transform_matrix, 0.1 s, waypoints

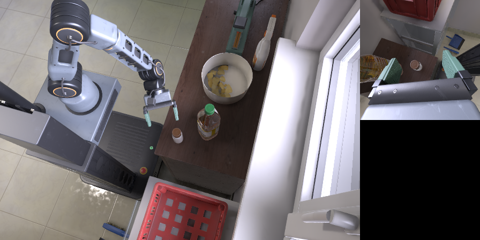R 45 -357 223, -71 -39 -59, -49 87 0, 94. Camera -267 -595 1237, 30 16 -94, 29 -95 -7
matrix: -0.513 -0.488 -0.706 0.045 -0.291 0.873 -0.392 -0.357 0.807 0.005 -0.590 0.223; gripper: 0.094

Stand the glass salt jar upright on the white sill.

matrix: -0.501 -0.604 -0.620 0.070 -0.382 0.797 -0.467 -0.368 0.777 0.003 -0.630 0.168
